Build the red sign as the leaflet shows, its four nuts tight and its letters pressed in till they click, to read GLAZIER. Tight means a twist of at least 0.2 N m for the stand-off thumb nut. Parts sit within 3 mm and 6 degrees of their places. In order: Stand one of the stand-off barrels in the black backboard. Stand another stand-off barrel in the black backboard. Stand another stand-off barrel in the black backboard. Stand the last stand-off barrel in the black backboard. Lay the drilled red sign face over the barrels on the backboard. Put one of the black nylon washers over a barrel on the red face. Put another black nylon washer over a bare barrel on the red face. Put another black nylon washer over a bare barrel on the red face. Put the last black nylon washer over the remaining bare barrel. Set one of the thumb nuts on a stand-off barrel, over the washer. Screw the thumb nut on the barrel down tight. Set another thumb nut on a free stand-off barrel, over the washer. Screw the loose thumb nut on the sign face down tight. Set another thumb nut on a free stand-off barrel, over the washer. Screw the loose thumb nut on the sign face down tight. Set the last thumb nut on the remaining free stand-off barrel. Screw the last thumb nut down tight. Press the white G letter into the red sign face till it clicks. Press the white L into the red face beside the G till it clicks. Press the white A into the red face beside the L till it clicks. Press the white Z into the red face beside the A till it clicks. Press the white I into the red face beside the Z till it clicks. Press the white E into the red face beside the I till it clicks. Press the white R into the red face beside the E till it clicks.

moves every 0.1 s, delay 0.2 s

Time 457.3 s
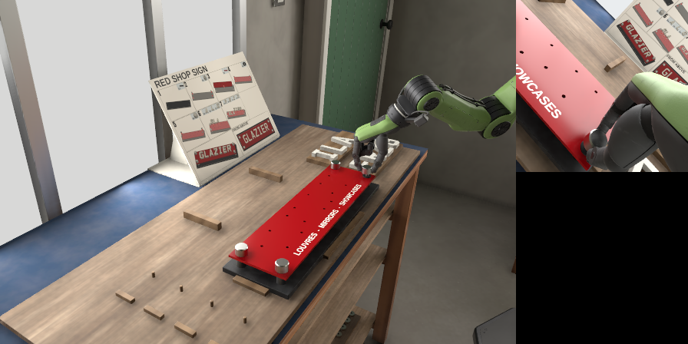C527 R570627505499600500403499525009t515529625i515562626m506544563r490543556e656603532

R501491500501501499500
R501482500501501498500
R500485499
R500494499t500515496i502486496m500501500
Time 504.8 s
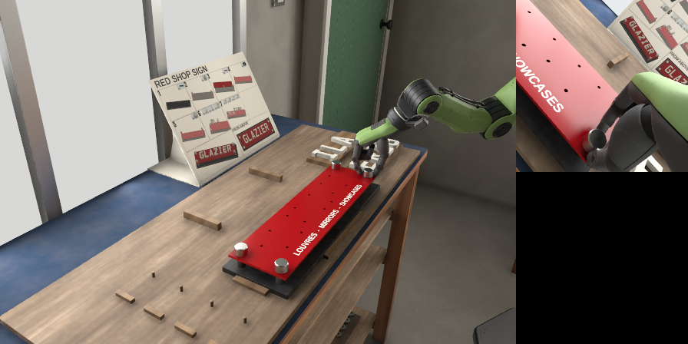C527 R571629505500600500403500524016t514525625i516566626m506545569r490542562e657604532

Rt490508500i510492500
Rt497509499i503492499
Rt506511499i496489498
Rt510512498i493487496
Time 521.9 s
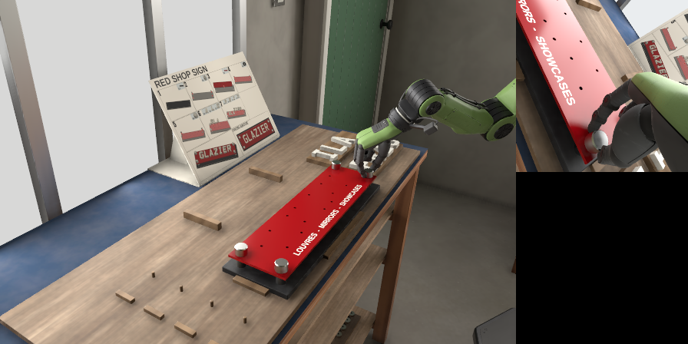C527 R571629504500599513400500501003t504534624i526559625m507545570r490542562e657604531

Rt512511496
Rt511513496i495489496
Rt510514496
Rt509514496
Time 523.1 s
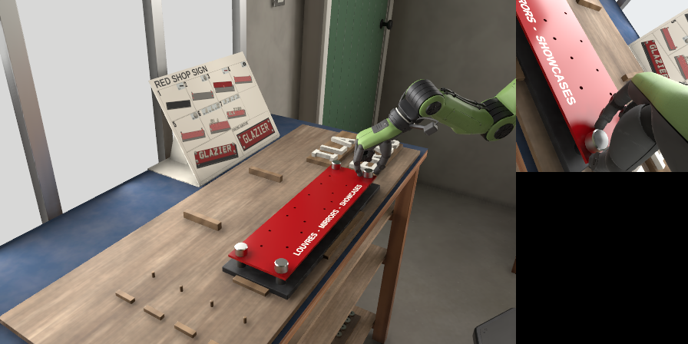C527 R572629504500599513400500501014t505526625i526566626m507545570r490542562e658604531

Rt505512499i496489498
Rt511513499i493486497
Rt512508500i494490497
Rt511507499
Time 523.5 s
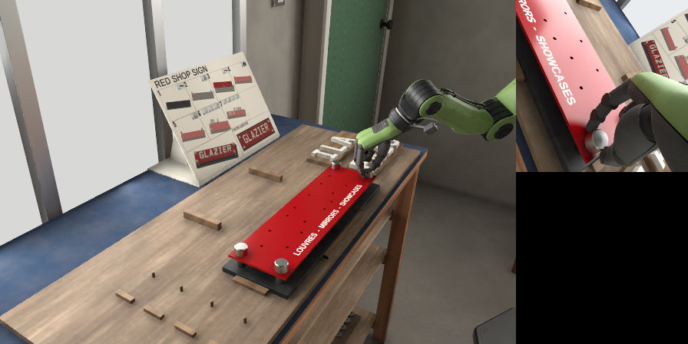C527 R572629504500599513400500501001t501536624i529558625m507545570r490542562e658604531

Rt511508498i494491496
Rt512509497i494490495
Rt512509497i493490495
Rt513510496
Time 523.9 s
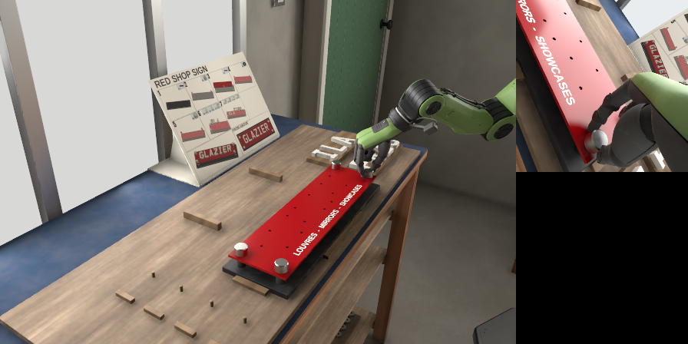C527 R572629504500599513400500501004t505533624i526560625m507545570r490542562e658604531

Rt512512496i494489496
Rt511513496
Rt510514496
Rt505499500i498501500
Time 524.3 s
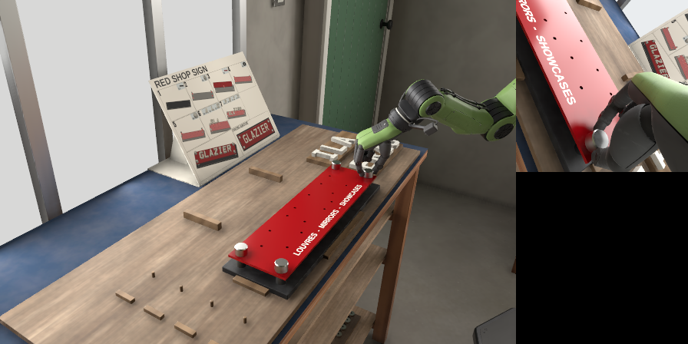C527 R572629504500599513400500501009t511530624i519563625m507545570r490542562e658604531

Rt503496500i498504500
Rt502495500i498505500
Rt498497500i501503500
Rt491499500i508501500
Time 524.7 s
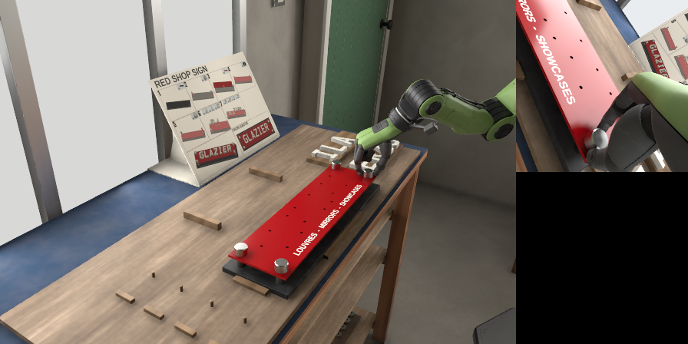C527 R572629504500599513400500501015t516526624i515567626m507545570r490542562e658604531

Rt486504500i514496500
Rt485508499i514493499
Rt492509499i508492499
Rt501510499i499490498
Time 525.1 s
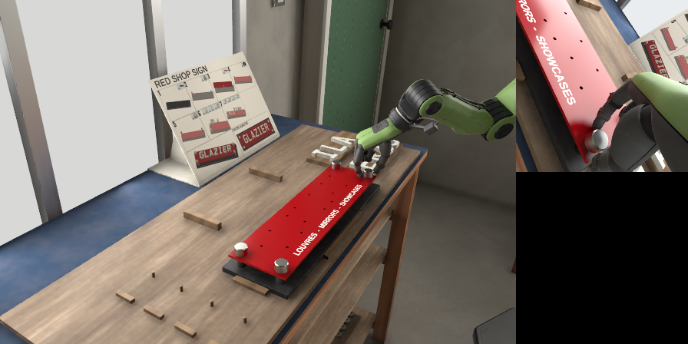C527 R572629504500599513400500501012t502528624i528564626m507545570r490542562e658604531

Rt509512499i494487497
Rt511513499i493487496
Rt511508500i494490497
Rt512507499
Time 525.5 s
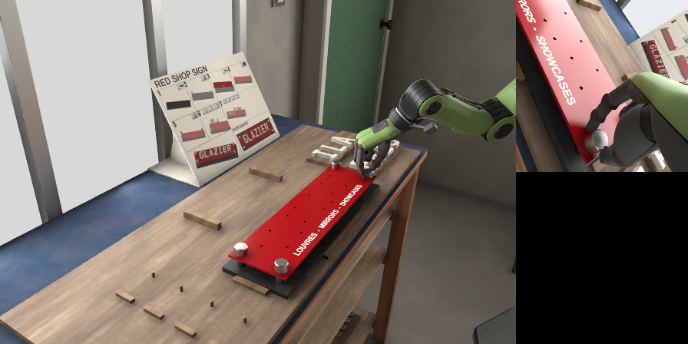C527 R572629504500599513400500501001t502536624i529558625m507545570r490542562e657604531

Rt512508498i494490496
Rt512508497i493490495
Rt513510497i493490495
Rt513511496i493489495
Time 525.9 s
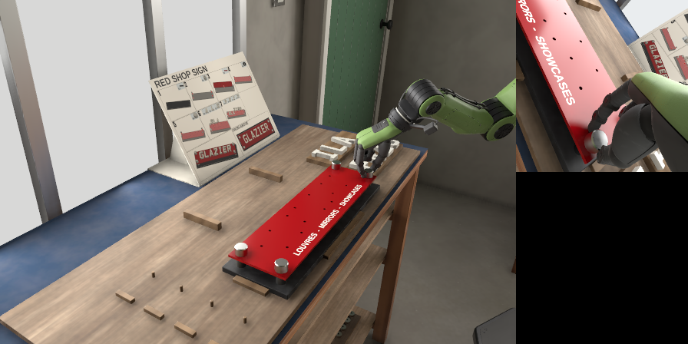C527 R571629504500599513400500501004t504534624i526560626m507545570r490542562e657604531

Rt513512496i495488496
Ri497487496
Rt511513496i499487496
Rt507496500i498503500
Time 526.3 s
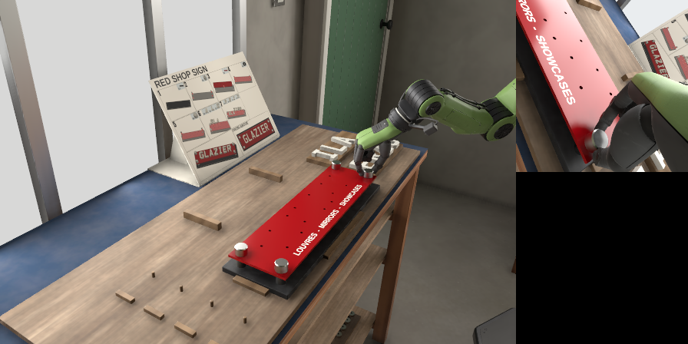C527 R572629504500599513400500501008t510531624i517563625m507545570r490542562e658604531

Rt506494500i498506500
Rt504494500i499506500
Rt495498500i505503500
Rt488502500i512498500
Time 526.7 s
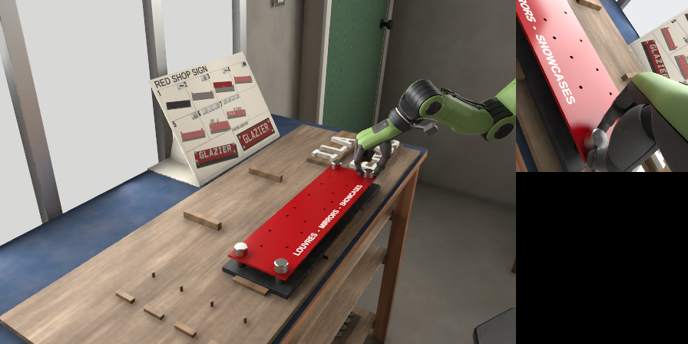C527 R572629504500599513400500501016t516526624i515567625m507545570r490542562e658604531

Rt485507500i515494500
Rt489508500i511492499
Rt498509500i503491499
Rt506512499i495488497
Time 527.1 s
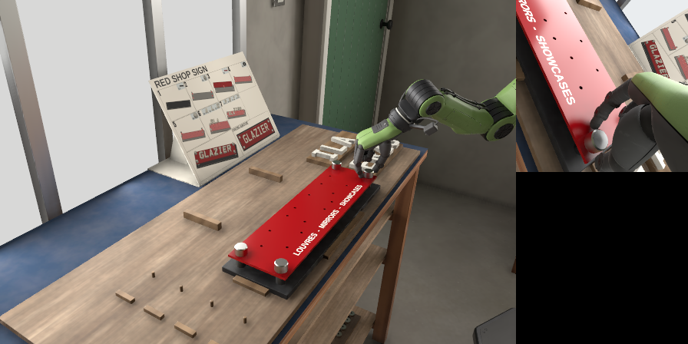C527 R572629504500599513400500501009t500530624i530563625m507545570r490542562e658604531

Rt510513498i492486496
Rt511508499i494490497
Rt511507499
Rt511508498i494491496
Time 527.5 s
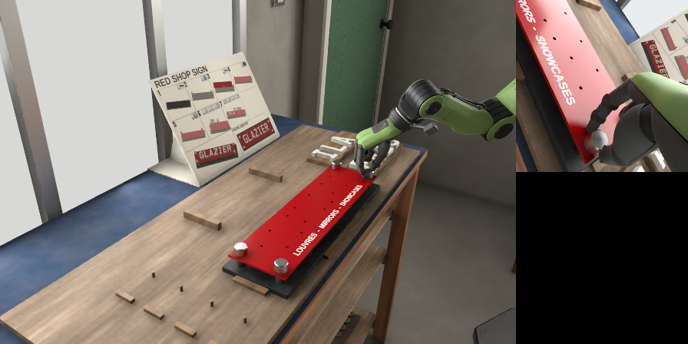C527 R572629504500599513400500501001t502535624i528558625m507545570r490542562e658604531

Rt512508498i493491496
Rt513509497i493491495
Rt514510497i494490496
Rt515511497i495490496
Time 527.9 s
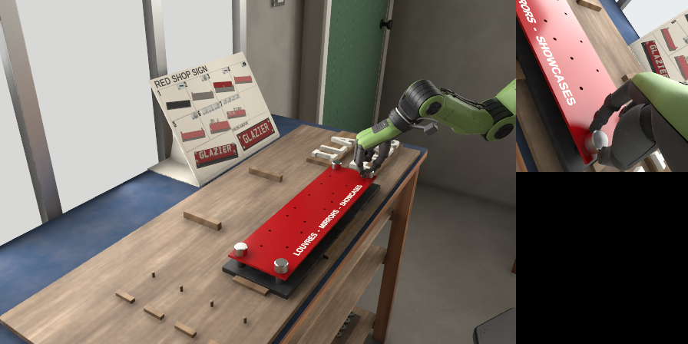C527 R572629503500599513400500501005t504533624i523560625m507545570r490542562e658604531

Rt515512496i496489496
hold
Rt510497500i497503500
Rt509495501i497506501
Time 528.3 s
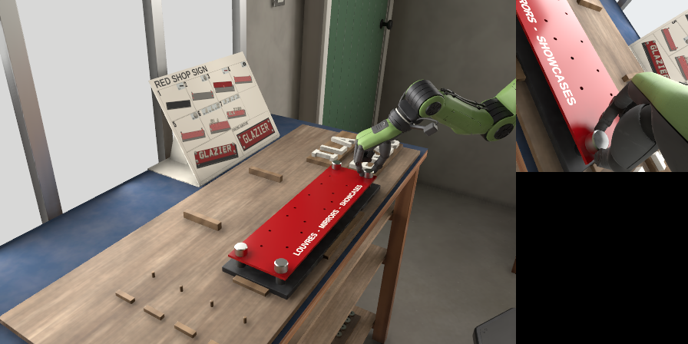C527 R571629503500599513400500501008t507531623i518562625m507545570r490542562e658604531

Rt507495500i498507500
Rt498497500i502504500
Rt490500500i509500500
Rt485505500i514495500
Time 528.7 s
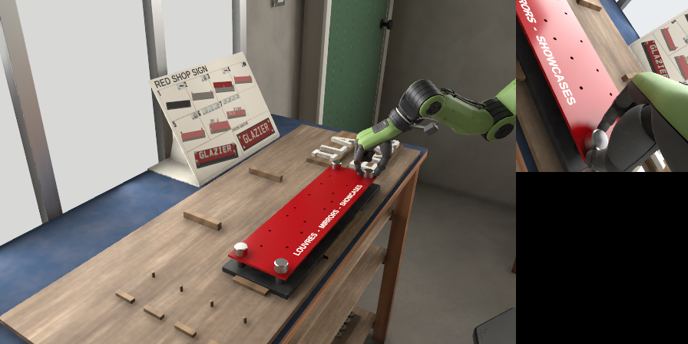C527 R572629504500599513400500501017t515525624i516568625m507545570r490542562e658604531

Rt486508500i513492500
Rt494509500i506492499
Rt503511500i498490498
Rt510513498i493487496
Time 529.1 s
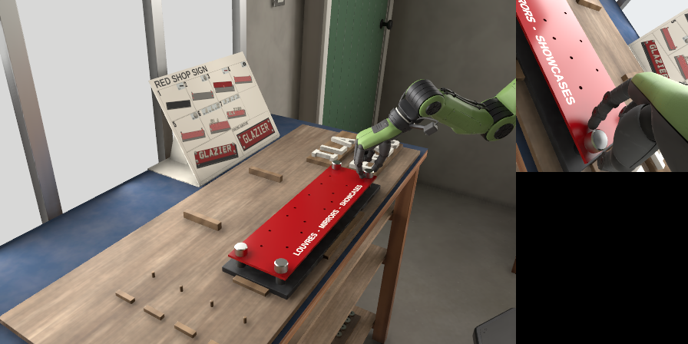C527 R572629504500599513400500501007t499532624i531561625m507545570r490542562e658604531

Rt512508499
Ri494490497
Rt511507499
Rt512508498i494490496
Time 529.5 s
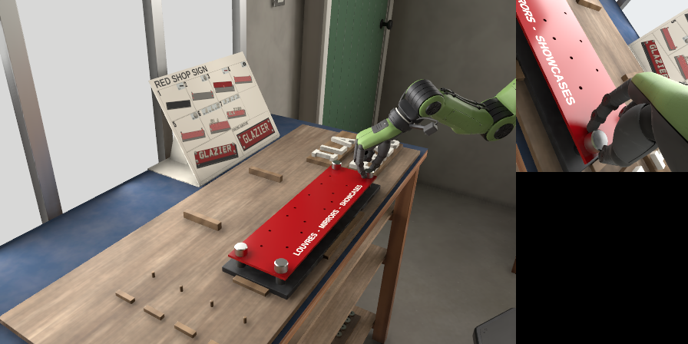C527 R571629504500599513400500501002t503535624i528559625m507545570r490542562e658604531

Rt512509497i493490495
Rt513509497i493490495
Rt514510497i494489496
Rt515510497i496489496
Ri497489496
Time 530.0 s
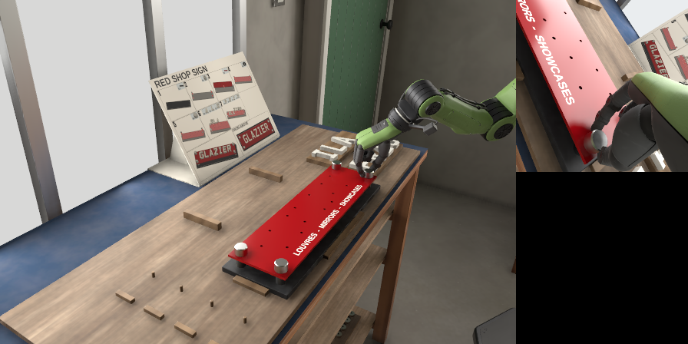C527 R571629504500599513400500501004t504534623i522560625m507545570r490542562e658604531

Rt512510497
Rt511505499i499494498
Rt512496501i499503500
Rt512491501i498507500
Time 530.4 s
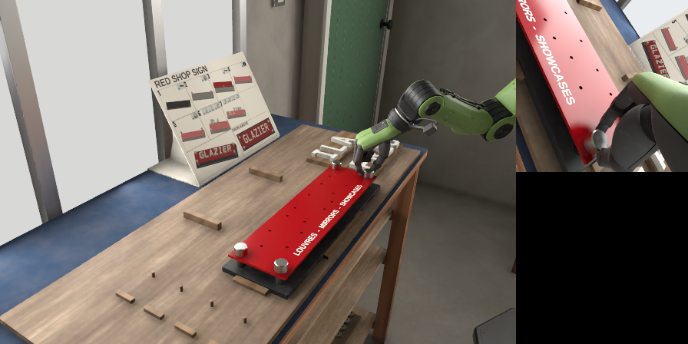C527 R571629504500599513400500501005t505533623i516561625m507545570r490542562e658604531

hold
Rt503496500
Ri500502500
Rt499500500i501501500
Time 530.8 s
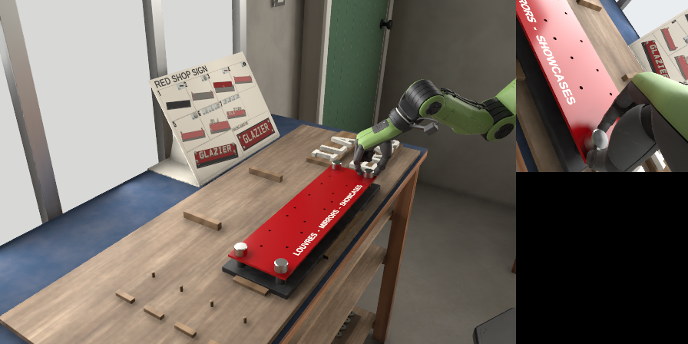C527 R572629504500599513400500501016t516525624i515567625m507545570r490542562e658604531

Rt500501500i500499500
Rt500501501i500500501m500499503r500499502
Rt499500501m499499504r500498504
Rr500499503
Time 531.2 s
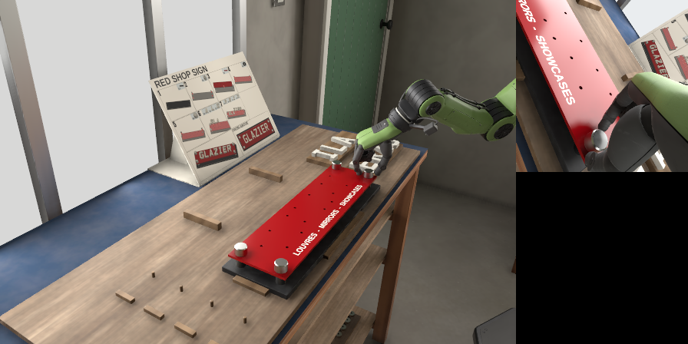C527 R572629504500599513400500501017t516524624i515568625m507545570r490542563e658604531

R500500500498503500500
R501499500495508500500m500500501
R501499501494510500500
R500500501493511501500
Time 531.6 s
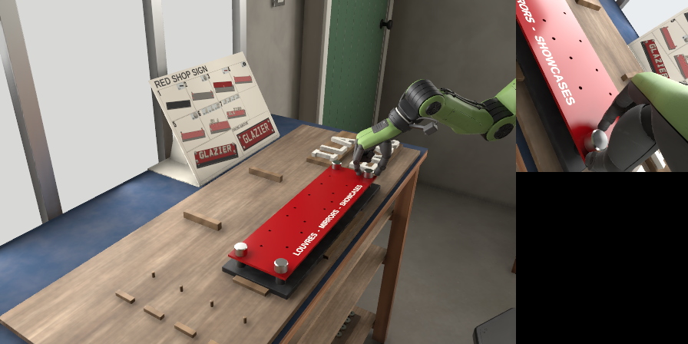C527 R572629504500599512400500503017t515524625i515569626m506544574r490540566e657604531

R500500502493512501500
R501500502493511501500
R501500501493511502500
R501500501492511502500
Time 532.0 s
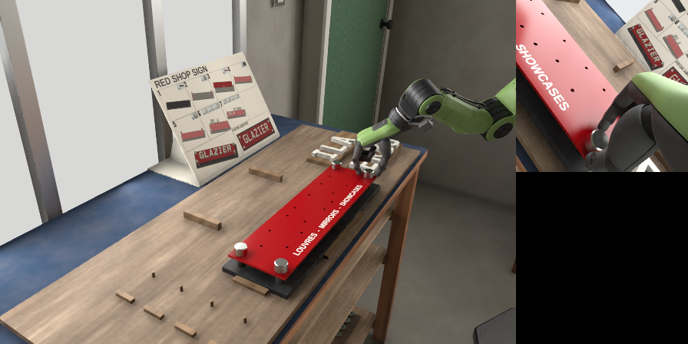C527 R572629504500600500402500522017t515524625i515569626m506544574r490540566e658604532

R500500501494508502500
R500500501
R500500501500501500500
hold
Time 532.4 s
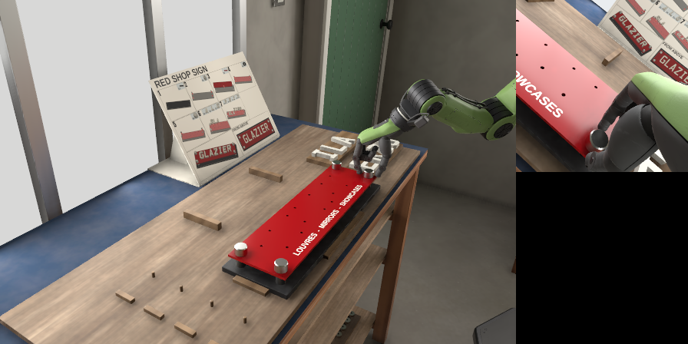C527 R572629504497600491406500535017t515524625i515569626m506544574r490540566e659605534

Rt500502500i500498500
Rt500506500i500493500
hold
Rt500505500i500493500
Rt500501499i500496499
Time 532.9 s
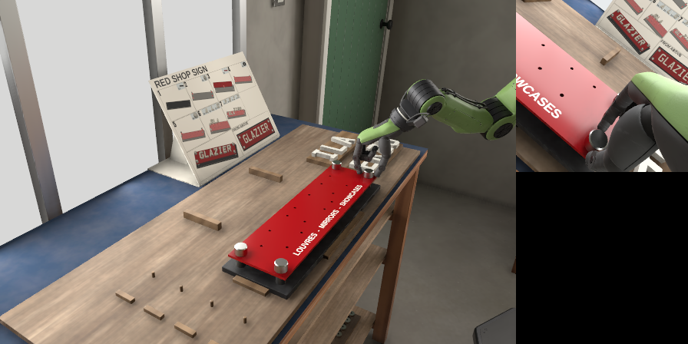C527 R572629504497600491406500535014t515526625i515567626m506544574r490540566e659605534

Rt500506498i501493498m500500499
Rt501511497i502488496m500500497r500500497
Rt501515496i502486495
Ri502487496m500500497r500500497
Rm500500497r500500497
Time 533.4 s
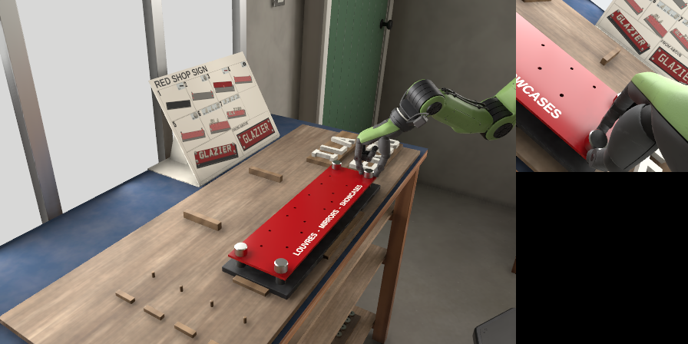C527 R572629504497600491406500535010t515528624i515562626m506544573r490540564e659605534

Rm500500497
Rm500500497r500500497
hold
Rm500500497r500501497
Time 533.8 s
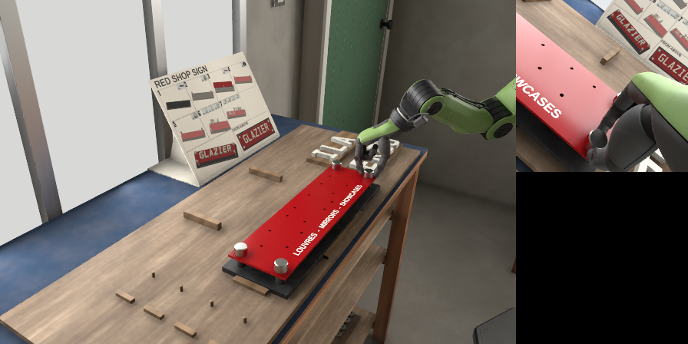C527 R572629504497600491406500535010t515528624i515562626m506544569r490540560e659605534

hold
hold
Rm500500497r500501498
hold
hold
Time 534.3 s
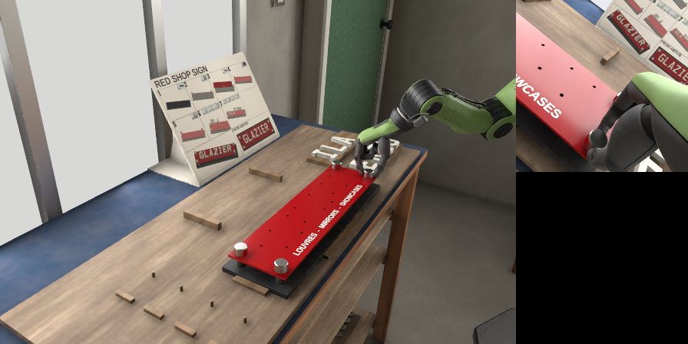C527 R572629504497600491406500535010t515528624i515562626m506544566r490541558e659605534

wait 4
Rt501511497i502489497m500500501r500500501
Rt500499500i500501500m500500502
Rt499495500i500505500m500500503r500499502
Rt495496500i504504500r500499502
Rt490500500i510500500m500500502r500499503
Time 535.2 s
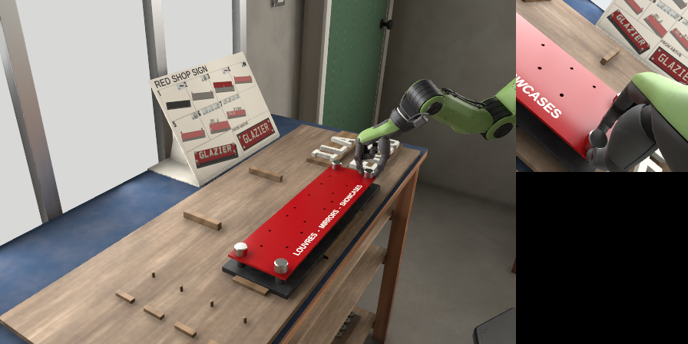C527 R572629504497600491406500535012t515527624i515563626m506544565r490542557e659605534

Rt486505500i513495500m500500502
Rt488507500i511493500r500500502
Rt495508500i504492499m500500502
Rt505511500i497489498r500500501
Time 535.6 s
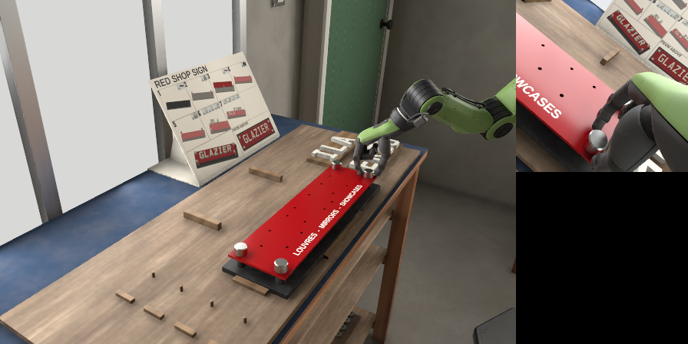C527 R572629504497600491406500535011t503527625i527563626m506544568r490541560e659605534

Rt511514498i493486496
Rt512508499i493488496m500500501r500500501
Rt511507499i494489496
Rt511508499i494489496
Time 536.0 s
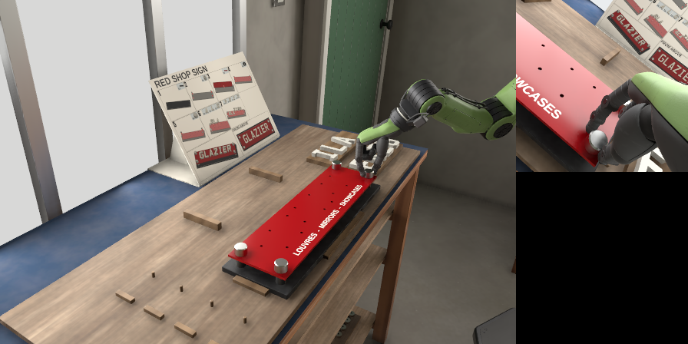C527 R572629504497600491406500535001t502535625i529557626m506544569r490541561e659605534

Rt512508498i494489495
Rt512509497i493489495
Rt513509497
Rt514510497i494489495
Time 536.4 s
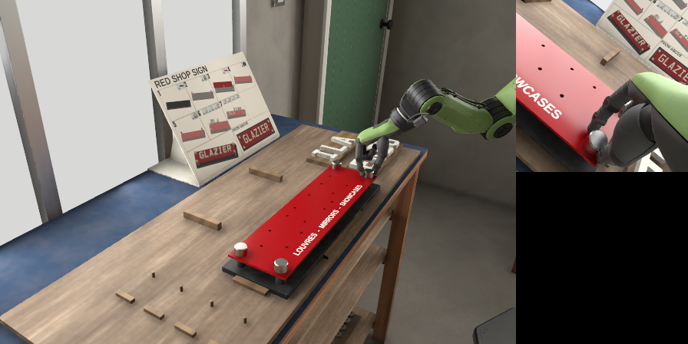C527 R572629504497600491406500535002t504534624i526558626m506544570r490541562e659605534

Rt515511497i495488495
hold
Rt511496501i496501500m500500501
Rt511495501i497504500r500500501
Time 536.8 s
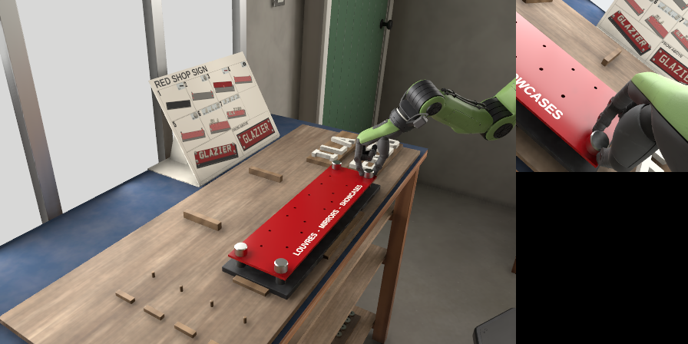C527 R571629504497600491406500535006t504532623i518560626m506544570r490541562e659605533

Rt509494501i498506500
Rt502497500i502503500
Rt494500500i508501500
Rt487504500i512497500
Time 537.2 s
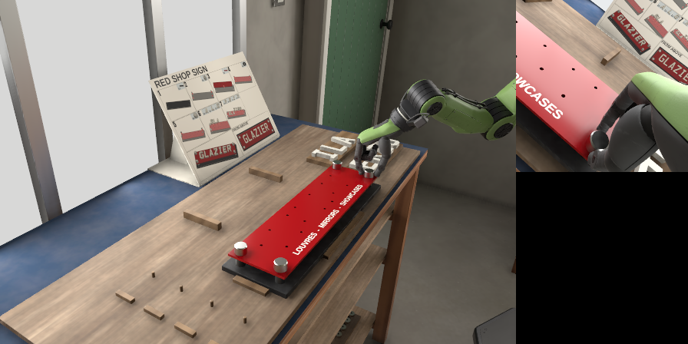C527 R572629504497600491406500535015t514525625i515565626m506544571r490541562e659605534

Rt487507500i513493500
Rt492508500i507492500
Rt501510499i500490498
Rt509513498i494487496
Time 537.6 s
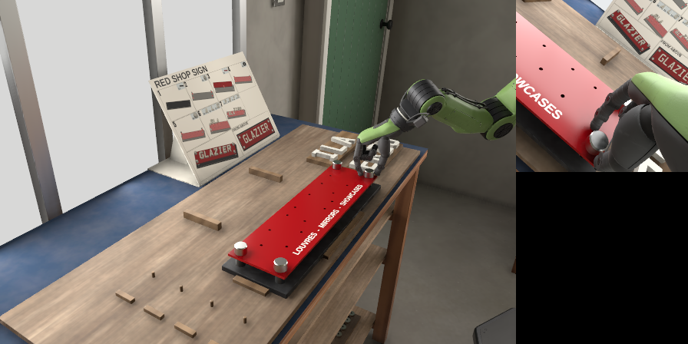C527 R572629504497600491406500535009t501529625i530562626m506544571r490541562e659605534

Rt511513498i492487495
Rt512508500i493490497
Rt512508499
Ri495490496
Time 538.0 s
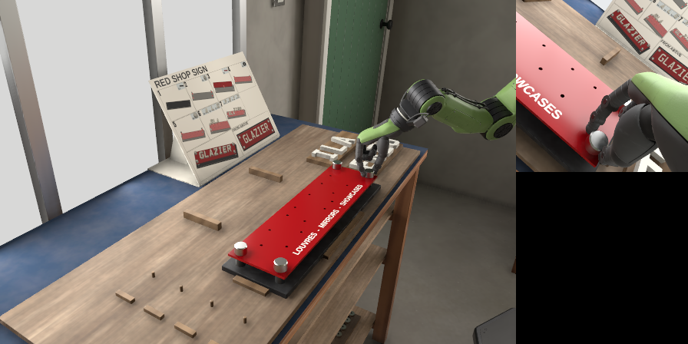C527 R572629504497600491406500535001t502534624i527557626m506544571r490541562e659605534

Rt513509497i495490495
Rt514510497i495490495
Ri495489495
Rt514511497i495489496
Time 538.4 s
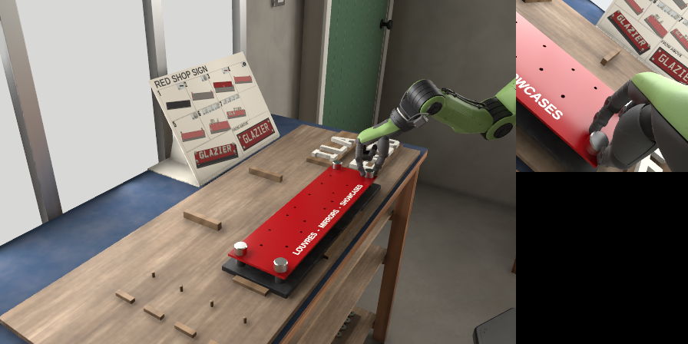C527 R572629504497600491406500535004t503532624i524558625m506544571r490541562e659605534

R501499500t515511497
Rt515512497i497488496
Rt511509498i498491496
Rt510500500i499500499
Rt509493501i499506500
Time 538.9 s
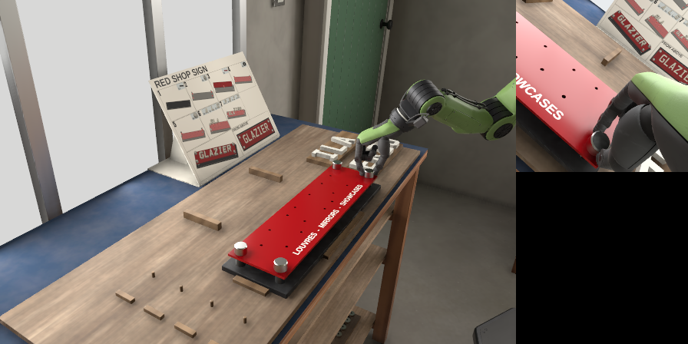C527 R572629504497600491406500535006t504531623i519560626m506544571r490541562e659605533

Ri499506500
hold
Rt502498500i499501500
Rt502499500i499500500
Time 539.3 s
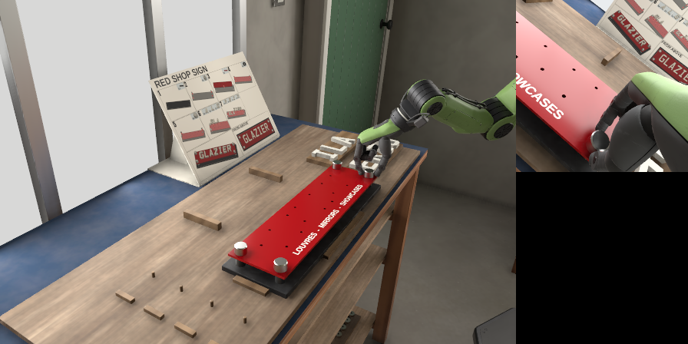C527 R572629504497600491406500535015t512525624i517565626m506544571r490541562e659605533

Rt499500500i501500500
Rt500501500i499501500m500500501r500500501
Rt501502500i499502500m500499503r500499503
Rm500499503r500499503
R500500499501498500500i499501500m500500502
R500499499505493499500m500500501r500500501
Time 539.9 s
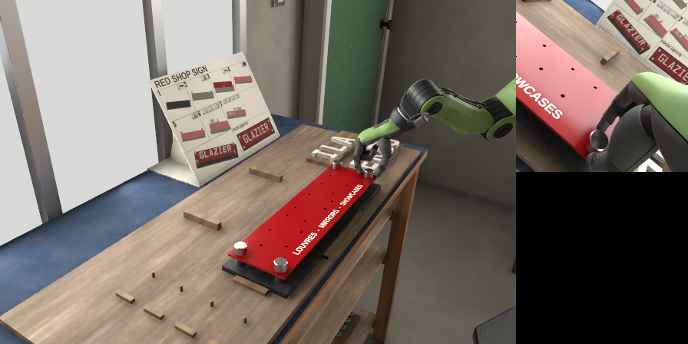C527 R572629504497600491406500535016t514525624i516568626m506544573r490541564e659605534

R500499499507489498500
R500500498508488498500
R500500498508488498500
R500500498507488498500
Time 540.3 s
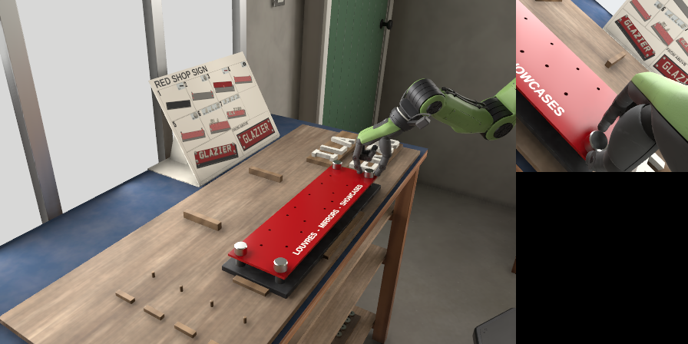C527 R572629504499600497404500526016t515525624i515568626m506543574r490540566e658604533

R500500498506490499500
hold
hold
R501500500500500500500t500502500i500497500
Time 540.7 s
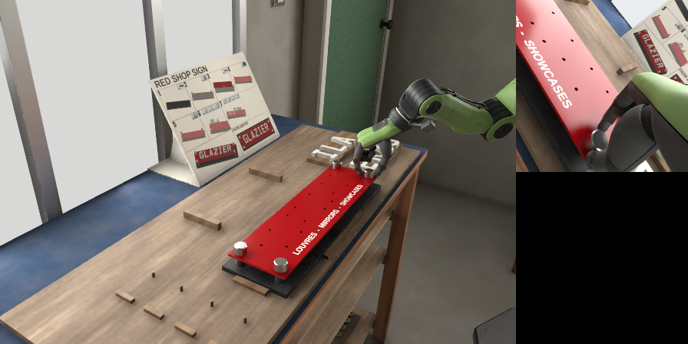C527 R572629504501600509400500509016t515525624i515568626m506543574r490540566e658604531

Rt500504500i500495500
Rt500504500i500494500
Rt500504500i500494500
Rt500502500i500496499
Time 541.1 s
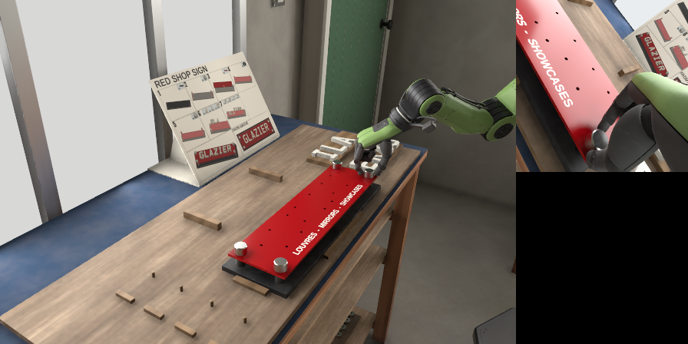C527 R572629504501600509400500508012t515528624i515566626m506543574r490540566e658604531

Rt500506498i501492497m500500498r500500498
Rt501511497i502488496m500500497r500500497
Rt501512496i502487496m500500497
Rt501513497m500500497r500500497
Ri502487496m500500497r500500497
Rm500500497
